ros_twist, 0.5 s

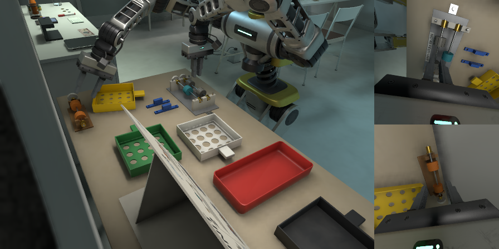R 681 -120 97, 54 -1 -84, 84 -2 54, 46. L 283 -50 107, 0 0 -100, 100 0 0, 13. Base. Camera 783 666 520, -44 -67 -61, -85 53 3

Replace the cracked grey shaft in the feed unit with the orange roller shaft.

right_twist: {linear: {x: 0.033, y: -0.003, z: -0.057}, angular: {x: 0.01, y: -0.01, z: 0.00}}
right_gripper: {position: 0.029}
left_twist: {linear: {x: -0.002, y: -0.002, z: -0.058}, angular: {x: 0.00, y: -0.01, z: 0.00}}
left_gripper: {position: 0.013}
cmd_vel: {linear: {x: 0.000, y: 0.000}, angular: {z: 0.000}}
